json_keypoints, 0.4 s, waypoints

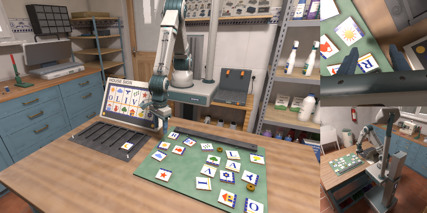R 525 76 76, 0 0 -100, -41 -91 0, 57. Base. Camera 1148 423 531, -79 -44 -43, -47 88 -3
{"arm": {"points": [524.7, 76.3, 195.7, 541.0, 111.2, 75.8, 509.6, 41.1, 75.7]}, "base": [0.0, 0.0, 0.000]}

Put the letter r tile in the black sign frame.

{"arm": {"points": [484.1, 117.7, 183.9, 485.2, 156.9, 64.1, 483.3, 80.1, 63.6]}, "base": [0.2, 0.0, 0.000]}
